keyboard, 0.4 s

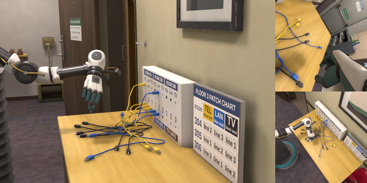R -200 365 1517, -31 95 -9, 26 0 -96, 16, tips 15 25 124, 15 69 125, 7 43 74, -10 40 66, -21 39 59. Base. Camera 496, 0 19 98, 100 2 0

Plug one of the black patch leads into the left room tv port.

> a23 f37 w30 k5 q9 j12
